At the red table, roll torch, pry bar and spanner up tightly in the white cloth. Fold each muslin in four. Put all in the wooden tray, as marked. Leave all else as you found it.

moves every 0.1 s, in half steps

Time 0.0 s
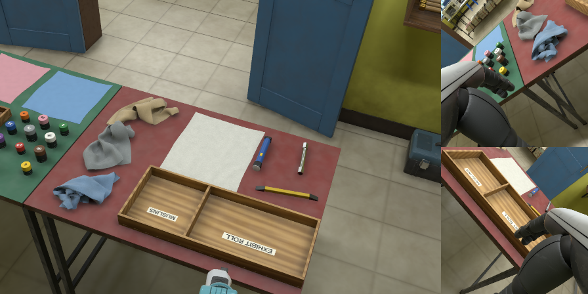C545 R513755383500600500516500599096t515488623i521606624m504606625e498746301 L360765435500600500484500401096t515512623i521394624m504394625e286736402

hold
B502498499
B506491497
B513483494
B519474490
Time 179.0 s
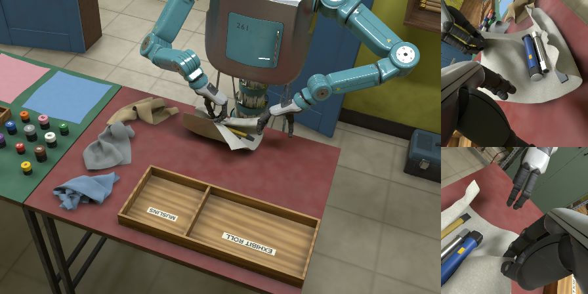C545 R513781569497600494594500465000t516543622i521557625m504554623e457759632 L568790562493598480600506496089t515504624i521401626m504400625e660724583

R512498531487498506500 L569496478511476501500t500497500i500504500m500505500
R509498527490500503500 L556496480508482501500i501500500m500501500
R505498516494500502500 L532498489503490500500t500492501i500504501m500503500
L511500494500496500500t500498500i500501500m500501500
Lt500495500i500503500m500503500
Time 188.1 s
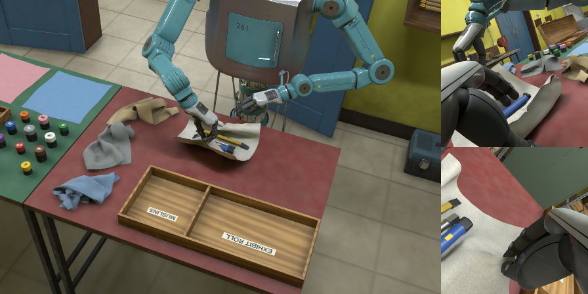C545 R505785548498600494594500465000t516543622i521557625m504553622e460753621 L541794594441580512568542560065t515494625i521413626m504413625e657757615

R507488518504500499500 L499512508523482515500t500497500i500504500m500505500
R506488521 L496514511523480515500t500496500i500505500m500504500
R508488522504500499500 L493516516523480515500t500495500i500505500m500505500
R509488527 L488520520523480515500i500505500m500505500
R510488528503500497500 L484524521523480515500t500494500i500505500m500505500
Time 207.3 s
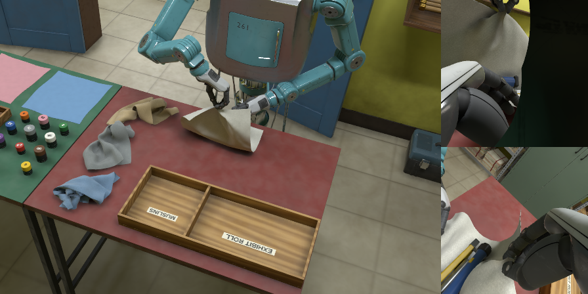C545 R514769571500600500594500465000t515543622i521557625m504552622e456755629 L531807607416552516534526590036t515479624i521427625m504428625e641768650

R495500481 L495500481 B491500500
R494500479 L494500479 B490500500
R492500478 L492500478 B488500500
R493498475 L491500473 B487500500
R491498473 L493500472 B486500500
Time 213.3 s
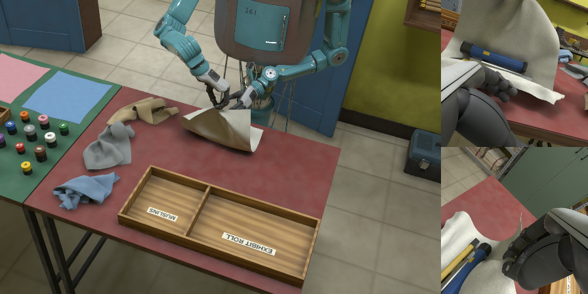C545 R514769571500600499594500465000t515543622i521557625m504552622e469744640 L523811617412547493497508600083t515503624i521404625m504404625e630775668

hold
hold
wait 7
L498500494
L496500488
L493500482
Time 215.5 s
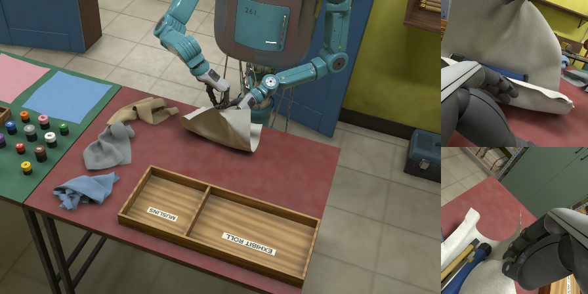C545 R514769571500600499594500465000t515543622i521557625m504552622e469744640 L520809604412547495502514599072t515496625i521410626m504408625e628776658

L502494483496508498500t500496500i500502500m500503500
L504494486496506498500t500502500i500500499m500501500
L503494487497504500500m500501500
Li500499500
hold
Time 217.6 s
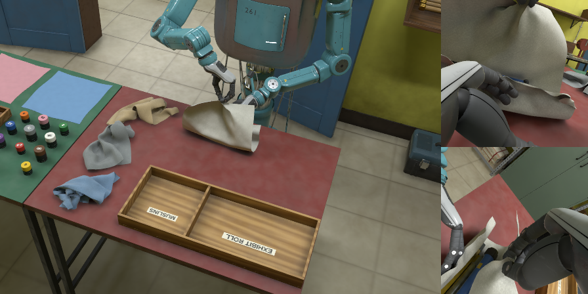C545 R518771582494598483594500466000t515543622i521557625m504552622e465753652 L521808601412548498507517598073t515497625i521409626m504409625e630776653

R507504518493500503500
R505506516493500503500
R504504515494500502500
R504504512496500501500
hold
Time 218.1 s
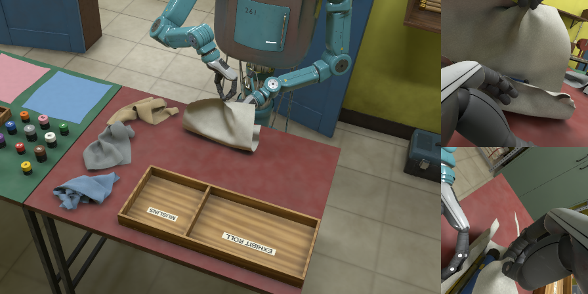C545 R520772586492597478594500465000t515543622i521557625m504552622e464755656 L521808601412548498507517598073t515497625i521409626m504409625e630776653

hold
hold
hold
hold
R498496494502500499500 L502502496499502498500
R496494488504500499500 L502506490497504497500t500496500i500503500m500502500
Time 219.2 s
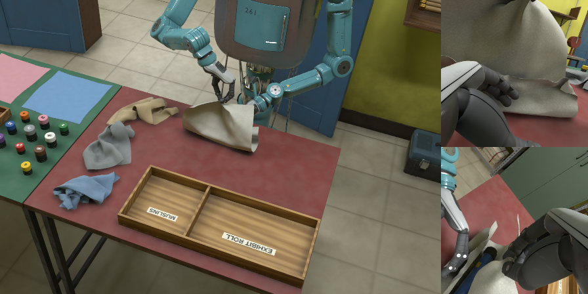C545 R517770580495599486594500466000t515543622i521557625m504552622e465751650 L522810597413550502515522596064t515493624i521414626m504414625e631775648

R493494482506500498500 L502494483489510499500t500495500i500504500m500505500
R493494482506500498500 L502492483489510499500t500496500i500504500m500503500
R495496484506500498500 L502490486489510499500t500496500i500505500m500504500
R495496484506500498500 L502488486489508499500t500501500i500501500m500501500
R496498485506500498500 L502488486490508500500t500495500i500503500m500502500
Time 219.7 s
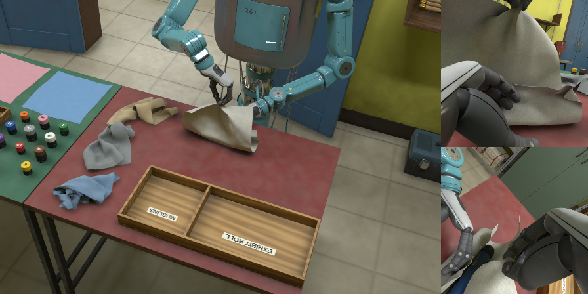C545 R516769576497600492594500466000t515543622i521557625m504552622e467748645 L522808593414551504523531592054t515489625i521419626m504419625e631774644

R496498488504500499500 L500488487490506500500t500499500m500502500
R494498489504500499500 L499490486490506500500t500496500i500505500m500505500
R495498491504500499500 L499490486490506500500t500496500
R497500490503500497500 L499490486490504500500t500495500m500501500
R498498491502500499500 L497490487492504499500t500499500i500502500m500502500
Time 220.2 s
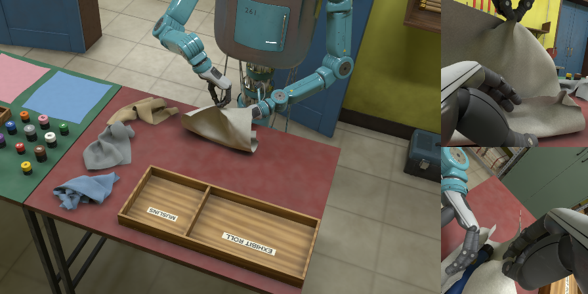C545 R515769574499600496594500466000t515543622i521557625m504552622e468746643 L522805589414551504528540588044t515483625i521424626m504424625e630774644

R498498494502500499500 L497492487493504501500t500499500m500501500
L499494486493504501500t500494499i500505499m500503499
R499500498 L498494488493502501500t500498500i500503500m500502500
R499500498 L497494487494502502500t500497500
L497494487494502502500t500494499i500505499m500503500
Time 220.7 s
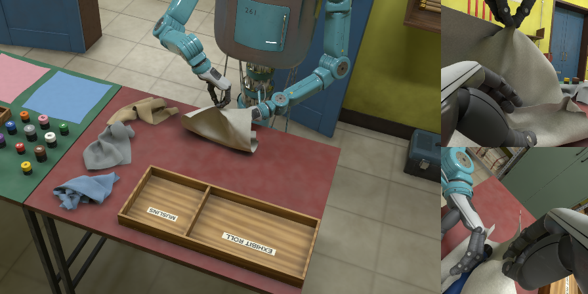C545 R515769573499600496594500466000t515543622i521557625m504552622e468745642 L521803585414551503530545584038t515480624i521428625m504426625e627775645

L497494490496502501500t500499500i500501500m499500500e488504504
L497496493497502500500i500499500m500501500e493502501
hold
hold
hold
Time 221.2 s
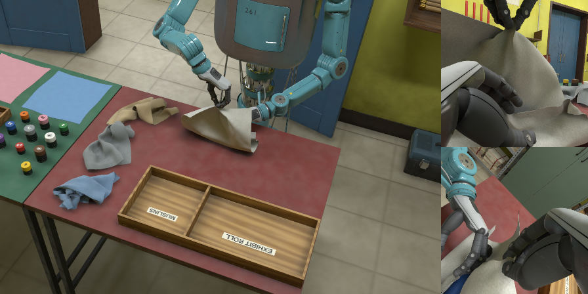C545 R515769573499600496594500466000t515543622i521557625m504552622e468745642 L521803584414551503531547583036t515479624i521428625m504428625e625775645

hold
hold
hold
hold
L502500499
hold
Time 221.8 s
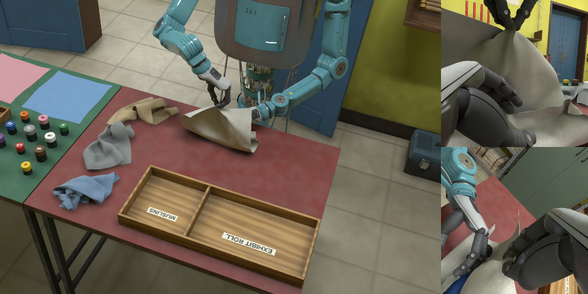C545 R515769573499600496594500466000t515543622i521557625m504552622e468745642 L521802584414551503531547583036t515479624i521428625m504428625e625775645

hold
L500500500
L500500500497500500500i500501500
L500500500496498501500
L499500498493498501500t500498500
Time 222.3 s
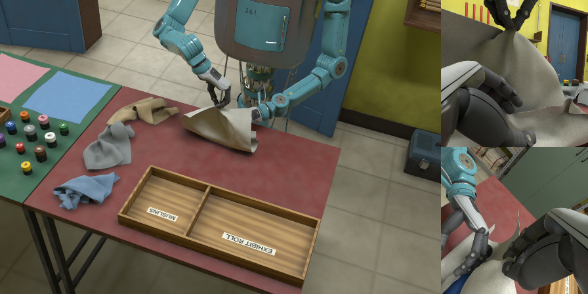C545 R515769573499600496594500466000t515543622i521557625m504552622e468745642 L521803584414551502530548582035t515479624i521428625m504428625e624776646

L497500500490498500500t500493499i500503499m500502499
L499502498489498499500t500499500i499500500m499500500
L499502498487498500500t500495499i500504500m500502500
L499502498488498502500t500500501i500500501
L499504498488496502500t500499500m501500500
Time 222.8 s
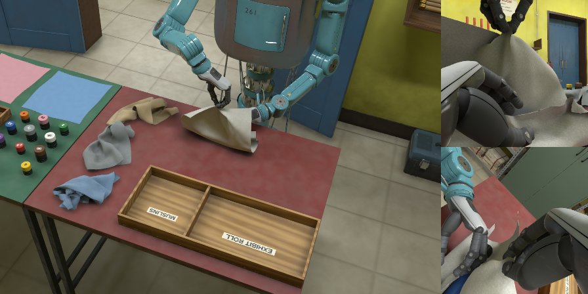C545 R515769573499600496594500466000t515543622i521557625m504552622e468745642 L521803583414550496529556578028t515474624i521431625m504430625e617777653

L497502497487496500500t500493499i500504499m500502500
L499502498489496499500t500499500i500503500m500504500
L499502498490498500500t500497499i500504499m500501500
L499502498491498502500t500502501i500500501m500501501
Lt500499500i500501500m500501500
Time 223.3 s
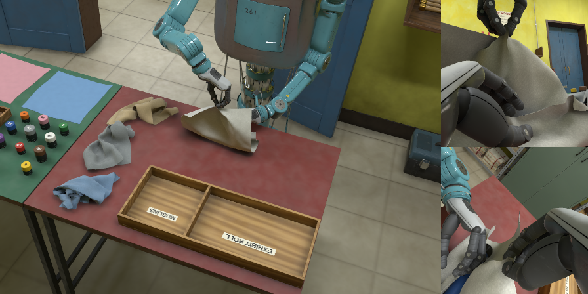C545 R515769573499600496594500466000t515543622i521557625m504552622e468745642 L520803582414549488526564572023t515471624i521434625m504432625e611777658

Lt501493499i500505499m500503499
Lt500499500i500502500m500501500
Lt500502500i500499500m500501500
Lt499505501
hold
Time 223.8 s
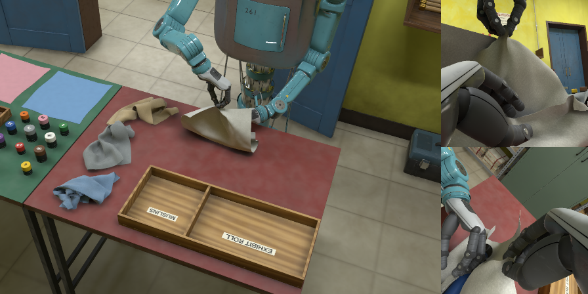C545 R515769573499600496594500466000t515543622i521557625m504552622e468745642 L520803582414549488526564572022t515471624i521435625m504434625e611777658

hold
R503500503498500501500
R503502507497500503500
R504502512494502502500
R504502512
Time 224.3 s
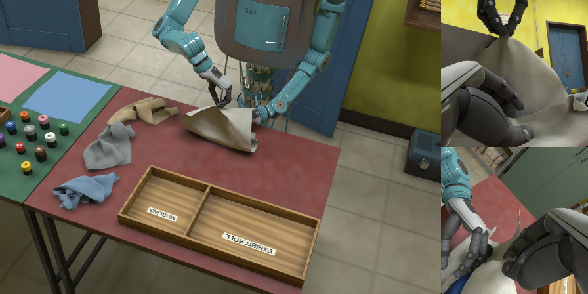C545 R515769574498600493594500465000t515543622i521557625m504552622e468747643 L520803582414549488526564572023t515472624i521434625m504434625e611777658

R504500512496500501500
R504502512494500502500
R504502512493500503500
R503502513493500503500
R504502512494500502500
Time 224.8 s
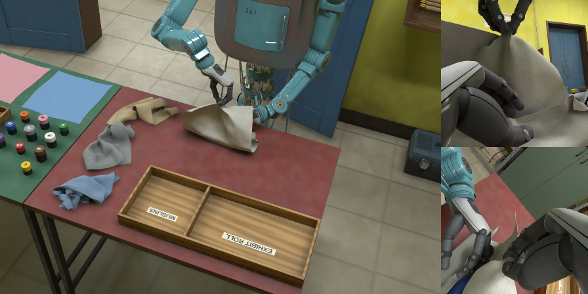C545 R516770577495599488594500465000t515543622i521557625m504552622e466749647 L520803582414549488526564572023t515472624i521434625m504434625e611777658

R506502513494500502500
R504502512493500503500
R504504512493500503500
R504504512494500502500
R504502512494500502500
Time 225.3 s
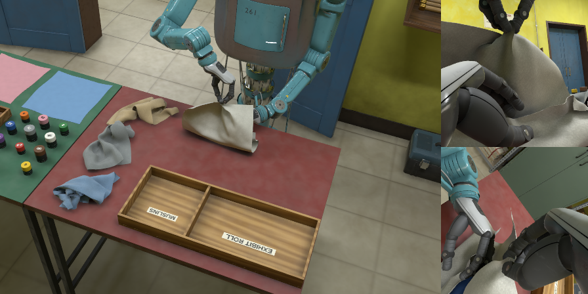C545 R517771580493598482594500465000t515543622i521557625m504552622e465752650 L520803582414549488526564572023t515472624i521434625m504434625e611777658

R504502512494500502500
R504504512493500503500
R504504512493500503500
R504504512494500502500
R504504512494500502500
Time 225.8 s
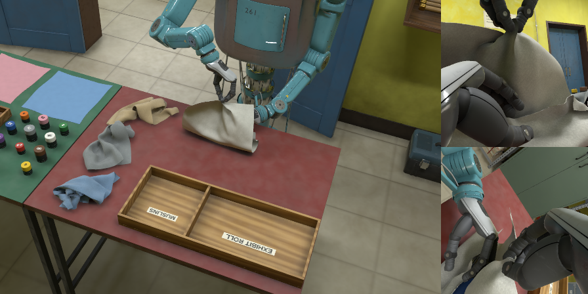C545 R519772583490596476594500465000t515543622i521557625m504552622e464754654 L520803582414549488526564572023t515472624i521434625m504434625e611777658

R504504512493498503500
R504506512493498503500
R504506512491500502500
R503504510491500502500
R504504512493500503500 L500500500499500498500
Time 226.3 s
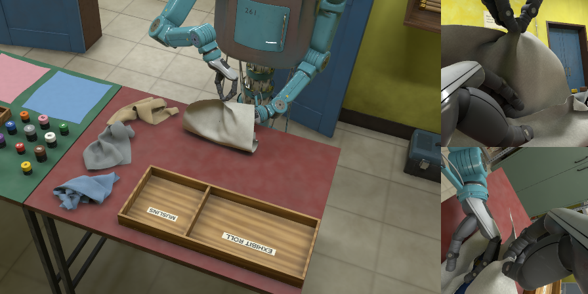C545 R520773586488594468594500465000t515543622i521557625m504552622e463756658 L520803582414549488526564572023t515472624i521434625m504434625e611777658

R504506512493500503500
R504506512493500503500
R504506512494500502500
R503508510494500502500
R503508510494500502500
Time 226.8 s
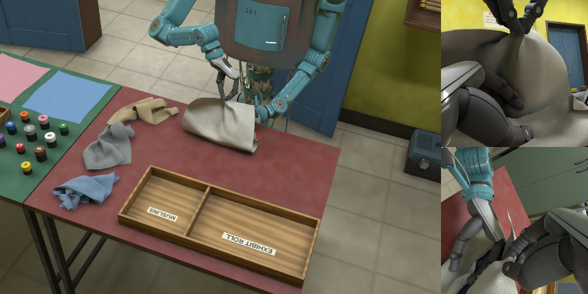C545 R520775588486592462594501465000t515543622i521557625m504552622e462758661 L520803582414549488527565572023t515472624i521434625m504434625e611777658

R503508510494500502500
R505506509494500502500
R505508509494500502500
R502508509494500502500
R502508509494500502500
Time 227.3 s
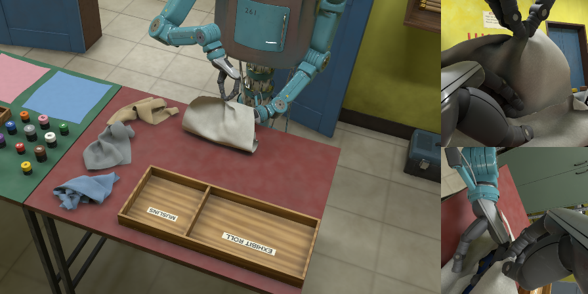C545 R521777591484589457594500465000t515543622i521557625m504552622e462760665 L520803582414549488527565572023t515472624i521434625m504434625e611777658

R502510509493500503500
R503510510493500503500
R503508510494500502500
R505508509496500501500
R503508507496500501500
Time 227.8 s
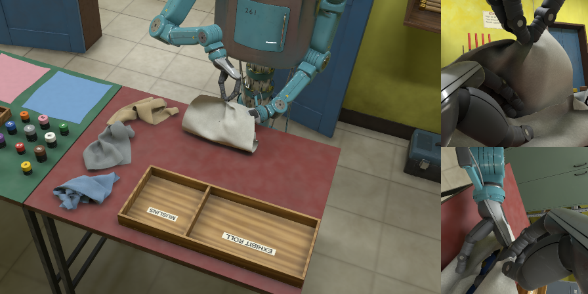C545 R522779593482586453594500465000t515543622i521557625m504552622e462762669 L520804582414549487527565572023t515472624i521434625m504434625e611777658

R503508507494500502500
R502506506
Lm499500501
hold
hold
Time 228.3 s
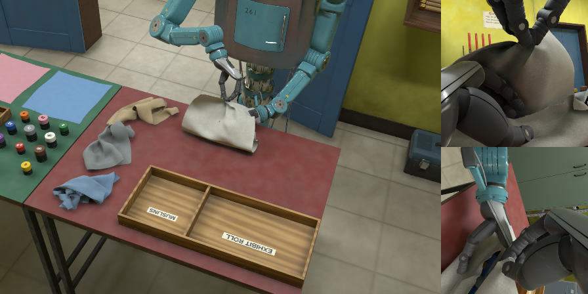C545 R522780593481585451594500465000t515543622i521557625m504552622e462762671 L520803582414549487527565572023t515472624i521434625m504434626e611777658

hold
hold
R500508503498500501500 L506500498
R500516503494500502500 L513498494m500500499
R501522507491498502500 L521498491
R503526510488498504500 L525500490
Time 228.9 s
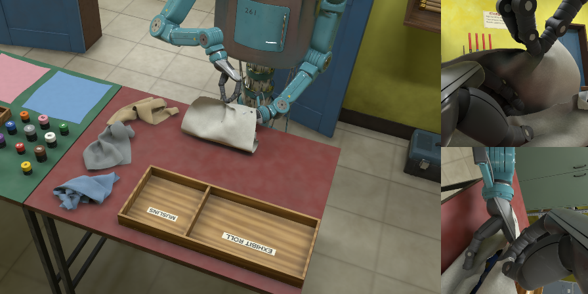C545 R522783594481583448594500465000t515543622i521557625m504552622e461763674 L523803581414549488527564572023t515473624i521434625m504435625e613777657

R505530516487500506500 L528500487m501499500
R507534518485500504500 L533498486i500499500m501498500
R508538519488500504500 L533498486496498501500
R506540521490500503500t502513495 L530500489491498502500t500501500i500498500m500497500
R505540519490500503500 L527500491488498502500
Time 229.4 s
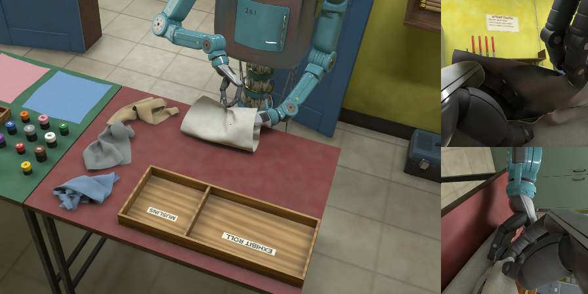C545 R524792598478576439594500466000t515544622i521557625m504552622e463767685 L531803578414548485526567570024t515473624i521433625m505433625e617777657

R505542516493500503500 L524500491488498502500t500502500m500497500
R506542513494500502500i499487495m500499500 L521500491491498502500t500501500
R505540509494500502500 L519500492494498502500m500498501
R503538507 L516500495
R502534506498500501500t502513494 L515502493m499500501e515498493
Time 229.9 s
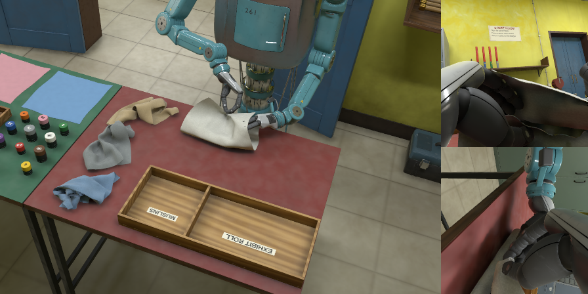C545 R525802601476571434594500465000t515544622i520557625m504552622e465769692 L536803576413546481523572565028t515474624i521432625m505430626e617777658

R500528503 L513502494e520498489
R500524503 L509502495m500502499e517498492
R501514502 L503500497
hold
R500500500498500501500
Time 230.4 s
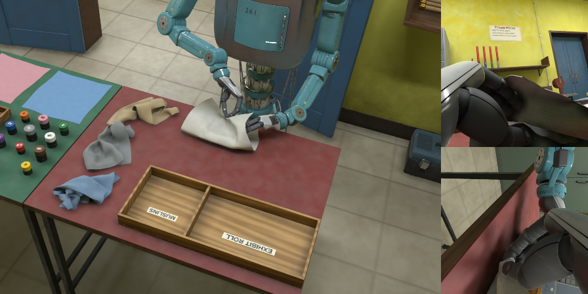C545 R525807601476571434594500465000t515544622i520557625m504552622e467769694 L538803575413546481524572566027t515474624i521432625m504432625e620777656

hold
hold
hold
R500482497503500497500
R498464494507500497500
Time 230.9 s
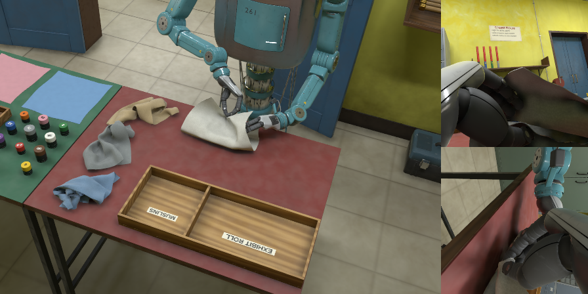C545 R525805601476572435594500465000t515544622i520557625m504552622e466769693 L538803575413546481523572566027t515474624i521432625m504432625e620777656

R494450487510500497500
R493444482513500494500
R491438476519500492500
R489436470524500491500
R488438463525500490500
